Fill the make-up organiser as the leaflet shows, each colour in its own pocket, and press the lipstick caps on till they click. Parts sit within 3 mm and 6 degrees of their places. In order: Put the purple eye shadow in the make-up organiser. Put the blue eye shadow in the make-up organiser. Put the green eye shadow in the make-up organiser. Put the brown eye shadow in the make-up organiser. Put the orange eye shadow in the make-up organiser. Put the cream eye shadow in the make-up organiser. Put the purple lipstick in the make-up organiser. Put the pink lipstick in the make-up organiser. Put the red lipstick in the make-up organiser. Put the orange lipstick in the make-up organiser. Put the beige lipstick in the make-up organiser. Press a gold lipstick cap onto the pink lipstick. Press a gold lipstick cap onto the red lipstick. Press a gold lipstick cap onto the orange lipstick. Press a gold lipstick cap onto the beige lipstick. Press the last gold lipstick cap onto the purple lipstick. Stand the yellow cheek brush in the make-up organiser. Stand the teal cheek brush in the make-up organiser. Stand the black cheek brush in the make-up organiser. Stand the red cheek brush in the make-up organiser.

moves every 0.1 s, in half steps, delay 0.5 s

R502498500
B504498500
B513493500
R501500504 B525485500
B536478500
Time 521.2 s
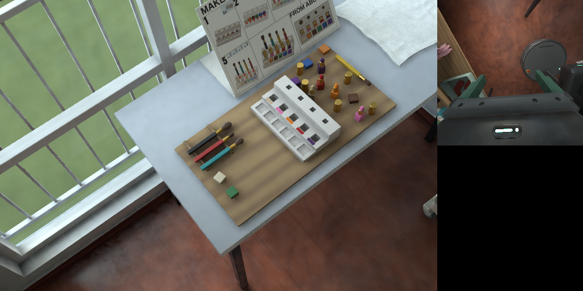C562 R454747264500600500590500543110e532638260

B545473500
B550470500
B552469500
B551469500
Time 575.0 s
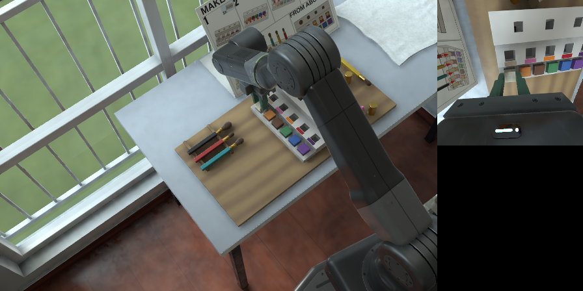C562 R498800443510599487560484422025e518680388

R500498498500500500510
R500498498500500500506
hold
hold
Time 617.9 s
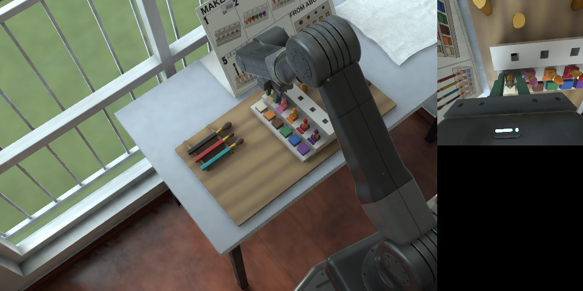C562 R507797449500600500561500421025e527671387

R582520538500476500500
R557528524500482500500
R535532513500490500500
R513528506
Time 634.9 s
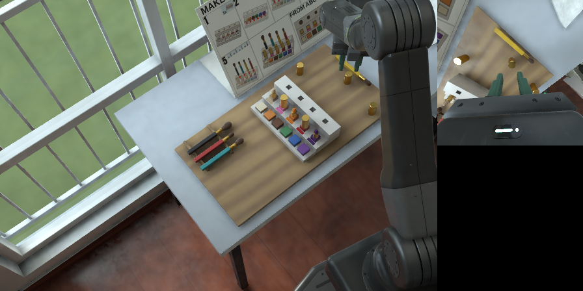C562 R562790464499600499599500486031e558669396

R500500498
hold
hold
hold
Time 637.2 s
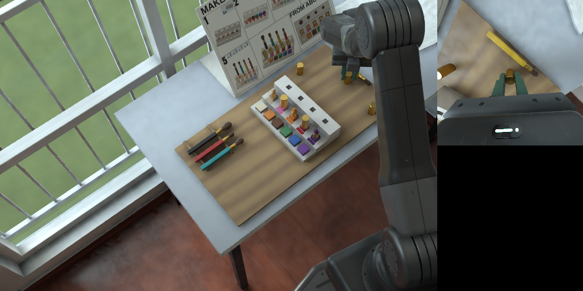C562 R562803465500600500599500487020e557676402

R413450429500486500500
R408460424500484500500
R408468424500484500500
R411476429500484500500
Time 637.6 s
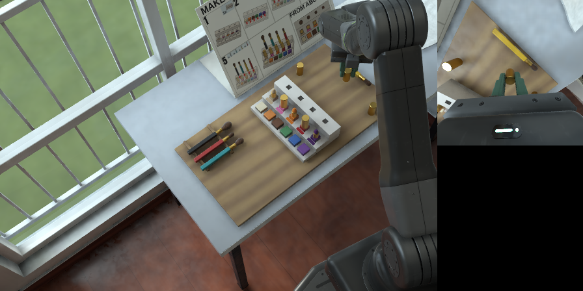C562 R557793461500600500600500490020e554667394

R416480434500484500500
R431488444498488500500
R451498459498492502500
R475508478
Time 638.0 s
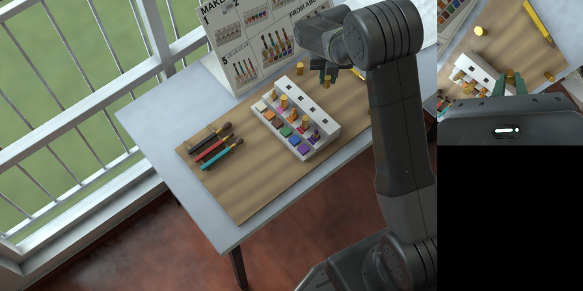C562 R539783446500600501600500502020e545657380

R493514491500498502500
R500512498
R502506500
hold
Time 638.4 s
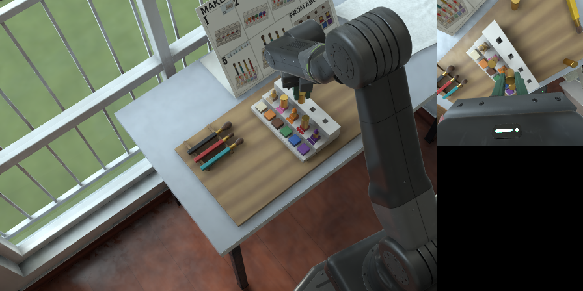C562 R522780433501600500599499511020e538654372

hold
hold
R500504498
R500510498
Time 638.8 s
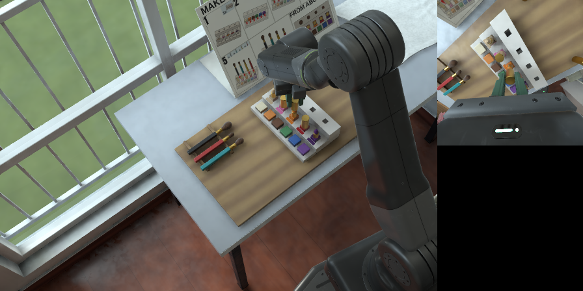C562 R520783432500600500599500513020e537655372

R502516498500500498500
R502520498
R500522498
R500522498
R500522498
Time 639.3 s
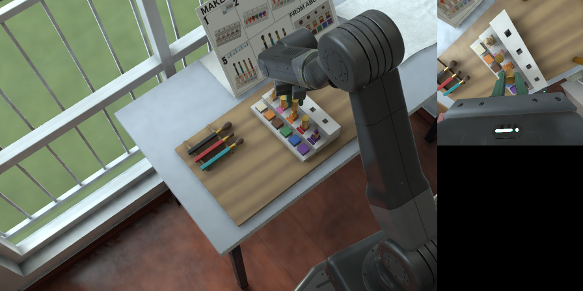C562 R520784432500600500599500513020e537655373

R500520500
R502516500
R502514498
R500514498
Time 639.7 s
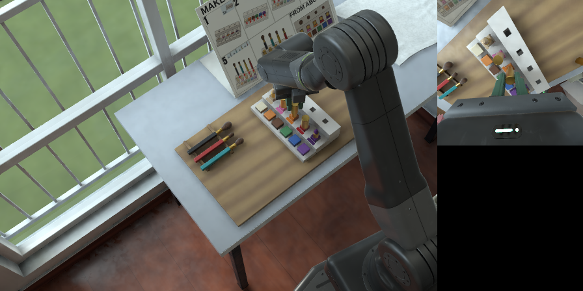C562 R520788432501600500599499513020e535658375

R500516498
R500508498
R502500498
R502498498
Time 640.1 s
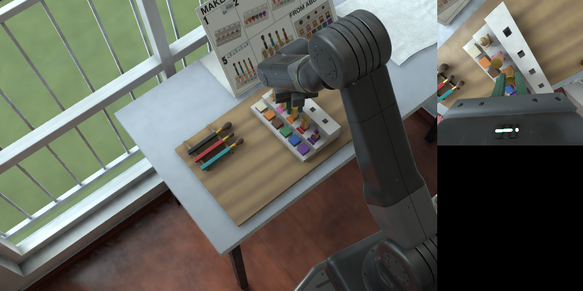C562 R520792432501600500599499513020e534660377

hold
hold
R500498498500500500510
R500498498500500500506
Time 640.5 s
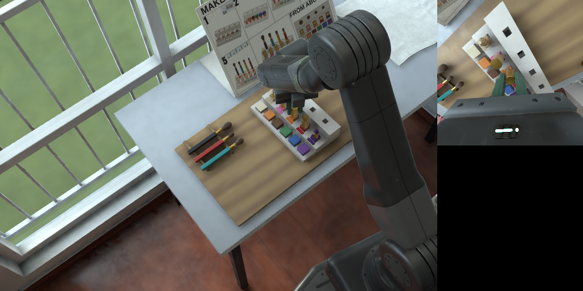C562 R520792432501600500599499513020e534660377

hold
hold
hold
hold
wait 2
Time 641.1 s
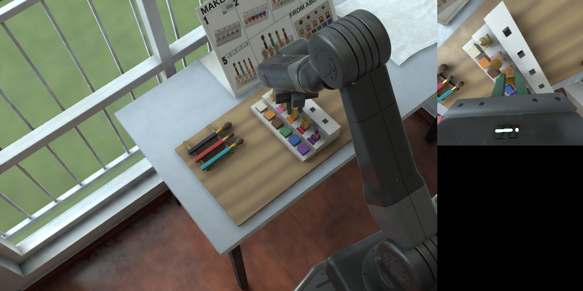C562 R520792432501600500599499513020e534660377

R500480498
R501462504
R508452531500494500500
R513456564500490500505
R517470591500488500500
R519488606500486500500
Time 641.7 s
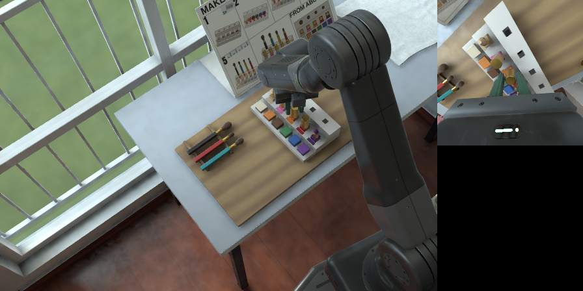C562 R520792432501600500599499513026e535659377

R519502610502484502500
R519514606502484502500
R519528598502486500500
R516540585500488500500
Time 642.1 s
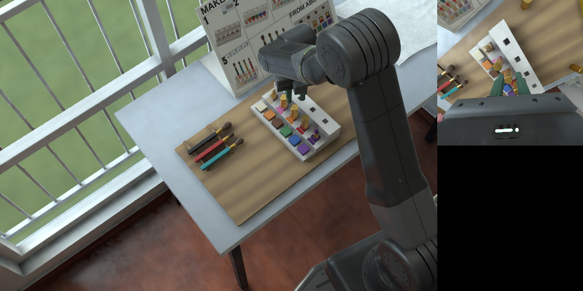C562 R522783441500600500598500518026e538659379

R510544556500492500500
R506542529502496500500
R501532508
R500522500
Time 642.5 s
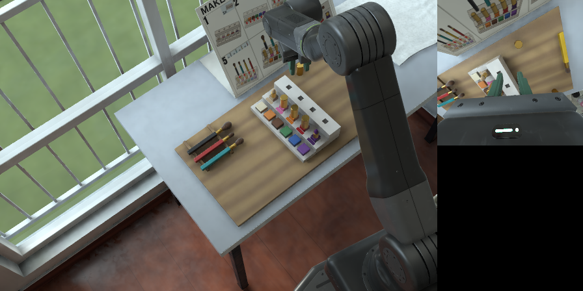C562 R526784464499600500596501529031e540672393

R500510498
R500504498
hold
R500500498
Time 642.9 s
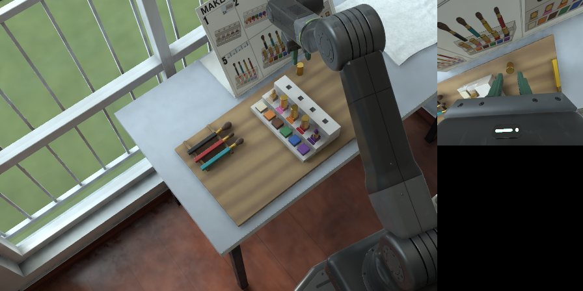C562 R528793475500600500594501534031e539681401

hold
hold
R498512498
R498524498500498498500
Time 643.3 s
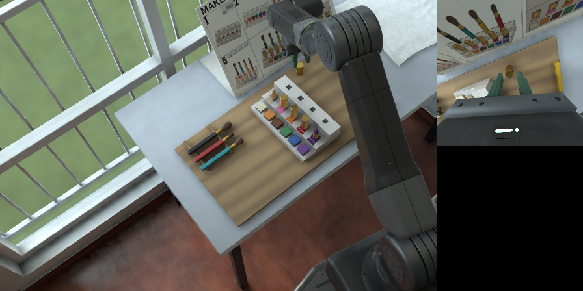C562 R528796475499600500594500534031e539682401

R498530498
R498524498500500500500
R500516498
R500508498
hold
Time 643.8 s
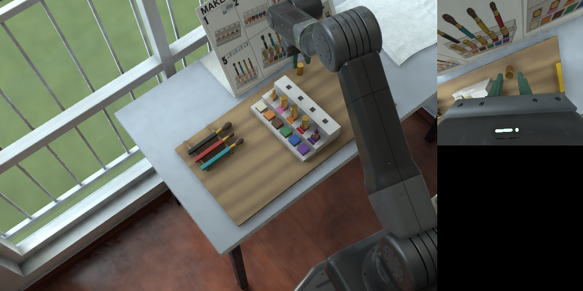C562 R528799475500600500594500534031e539684402

hold
R500498498500500500469
hold
hold
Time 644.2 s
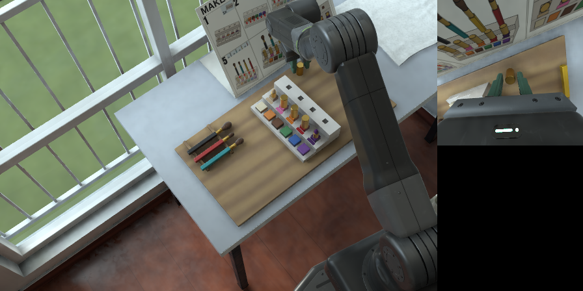C562 R528803475500600500594500534031e538686403

hold
hold
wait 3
R500480498
R497458494
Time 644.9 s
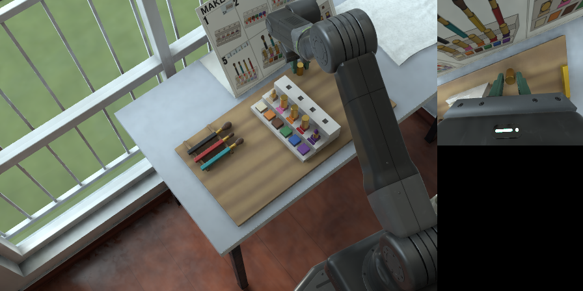C562 R528803475500600500594500534020e538686403

R483436477
R468428457500498500500
R452430439500496500500
R444440427500496500500
R440454423500496500500
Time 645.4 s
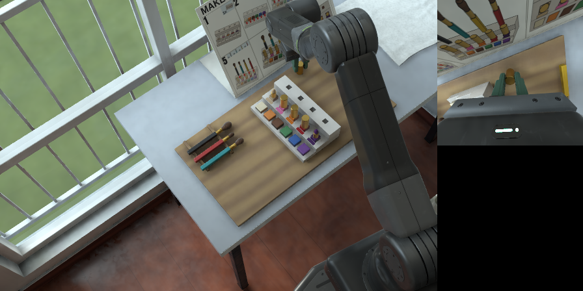C562 R528799475500600500594500534020e538683402

R442466425
R452480439498498500500
R466492455498498500500
R483506475
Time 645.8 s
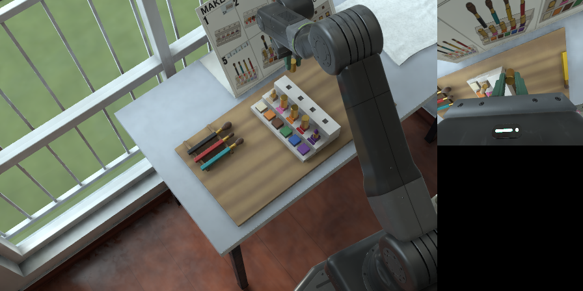C562 R518785463500600501593500536020e535671390

R495514491
R500512498
R502506500
R502500498
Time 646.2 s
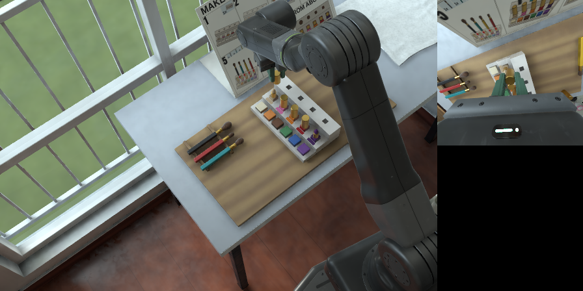C562 R508780450500600500593499538020e531664381

hold
hold
hold
R500504498
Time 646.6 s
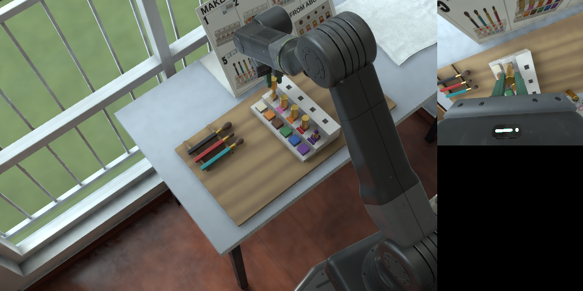C562 R507783449500600500593500538020e530665382

R501510496500498502500
R501518496
R502522498
R502524498
R500522498
R500520498
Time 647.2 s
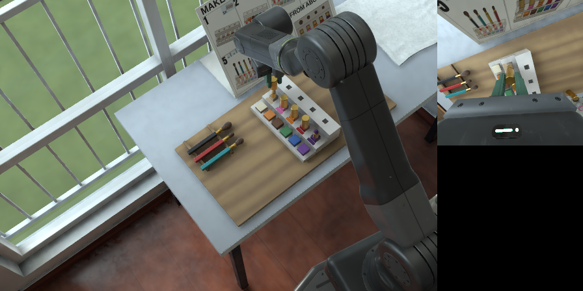C562 R507783449500600500593500538020e530665382

R500524500
R502518498
R502514498
R502512498
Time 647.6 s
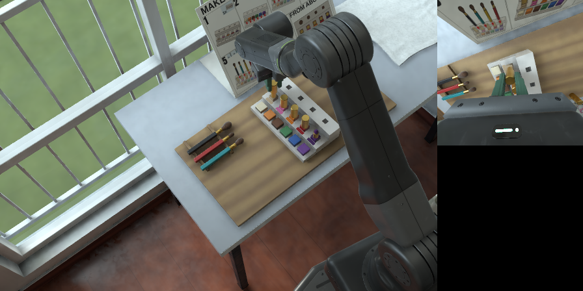C562 R507788449499600500592501539020e529668384

R500516498
R500508498
R500498498
hold
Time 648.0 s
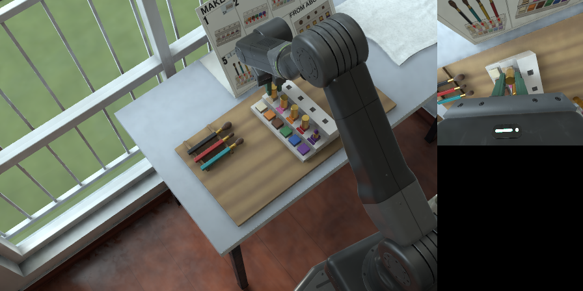C562 R507792449499600500592501539020e528669385

R502498498
hold
hold
R500498498500500500510
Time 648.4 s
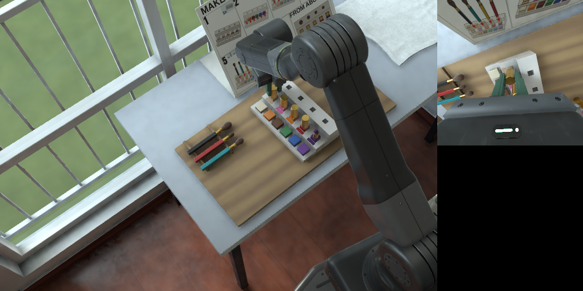C562 R507792449500600500592501539020e528670385

R500498498500500500506
hold
hold
hold
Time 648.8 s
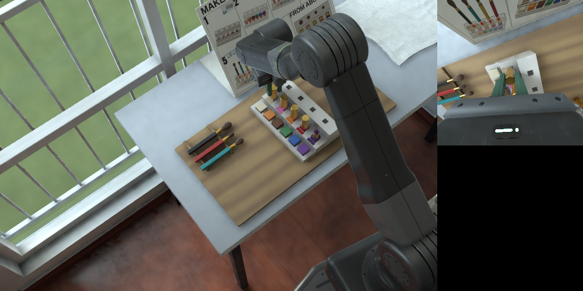C562 R507792449499600500592501539020e528670385

hold
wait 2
R502480500
R506460499
R527452494502502500500
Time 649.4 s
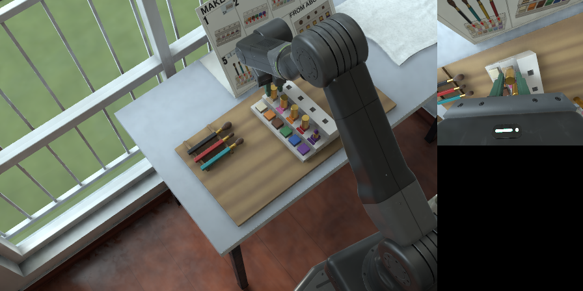C562 R507792449499600500592501539026e528669385

R556458490500504500505
R585474486500504500500
R603492482500504500500
R614502480500506498500
R616506480500506498500
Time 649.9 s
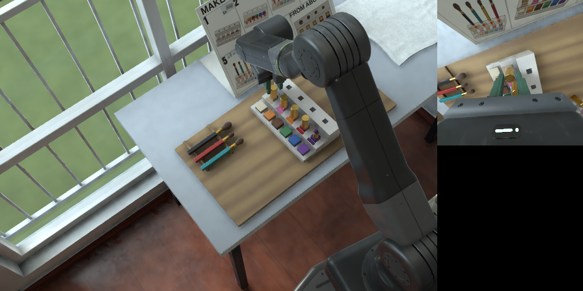C562 R508787449499600500592501539026e531665382

R614508480500506498500
R612508479500506500500
R612510479500506500500
R610514479500506498500
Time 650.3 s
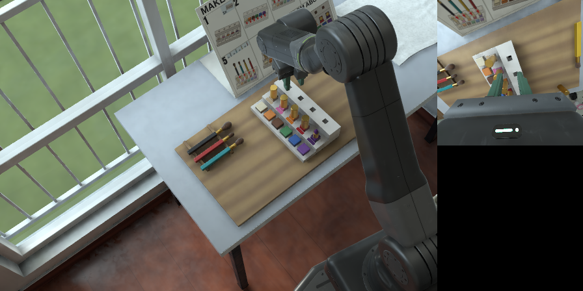C562 R527783446499600500593501536031e542659380

R603520482
R593526483500504498500
R571530486
R544530490
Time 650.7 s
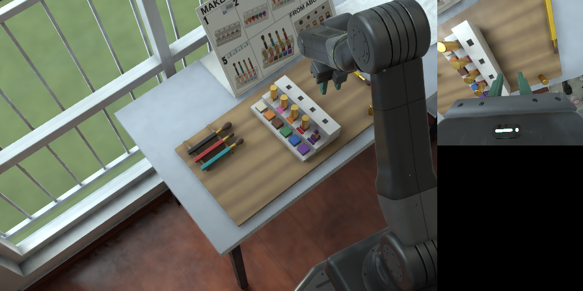C562 R551785442499600500595501531031e554656381

R519526495
R506520497
R500510498
R498504498500502500500
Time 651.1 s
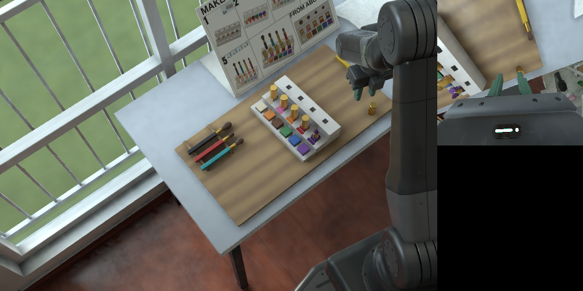C562 R572790438500600500596500528031e563657384

R498502498
hold
R500498498
hold
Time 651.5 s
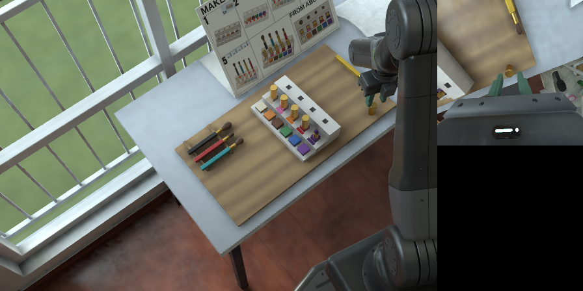C562 R576795437500600500596500528031e565659387

hold
hold
hold
R498498498
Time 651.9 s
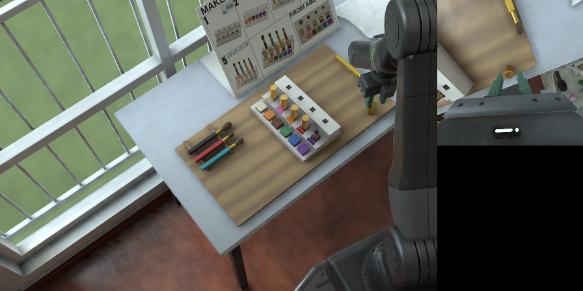C562 R576796437500600500596500527031e564660387

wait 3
R498512498500498500500
R496526497498498500500
R496530497
R498526498
R500516498
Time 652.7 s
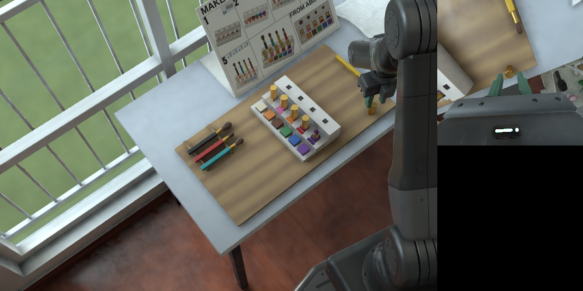C562 R576796437500600500596500527031e564660387

R500508498
hold
hold
R498498498500500500469
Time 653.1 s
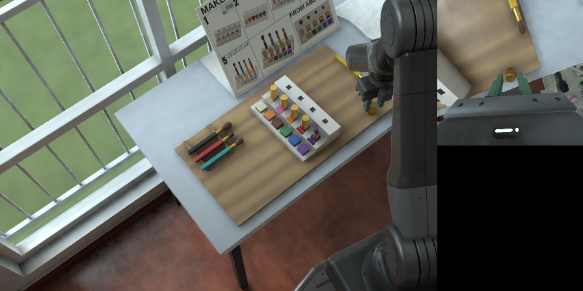C562 R576802437500600499596500528031e564663391

hold
hold
hold
hold
hold
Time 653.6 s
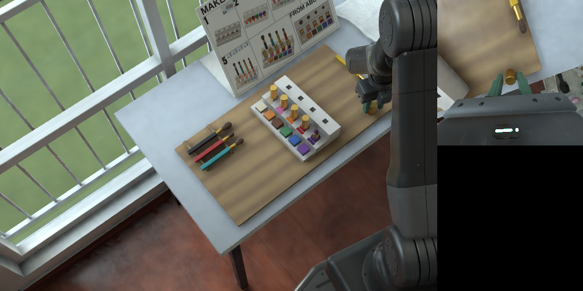C562 R576803437500600499596500528031e564664392

R498480498
R493460493
R472442482502498500500
R448434470502496500500
R425438457500494500500
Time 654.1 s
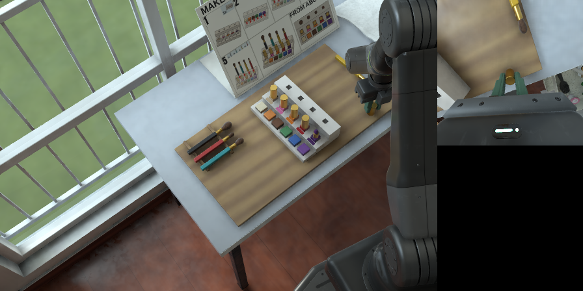C562 R575803437500600499596500528020e564664392

R412450449500492500500
R407460446500492500500
R405466446500494502500
R409474447500494502500
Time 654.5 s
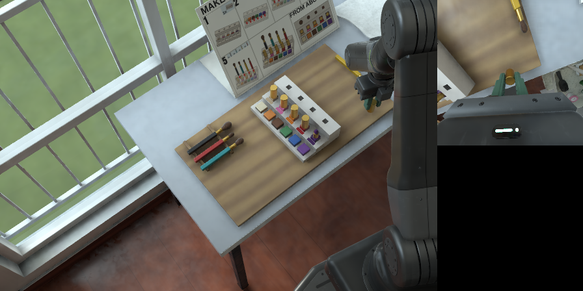C562 R572794435500600500596500529020e561656383

R414480452500494502500
R431488460500494502500
R450498471
R474508486500498500500
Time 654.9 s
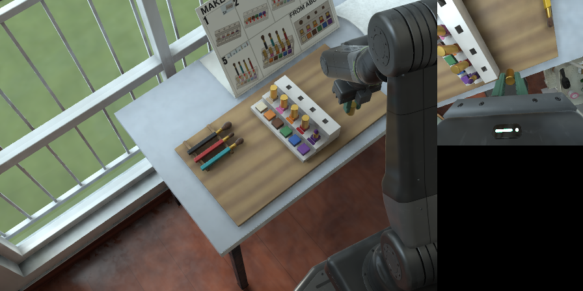C562 R553784425501600501594499534020e552649369

R493514495
R500512498
R502506498
hold
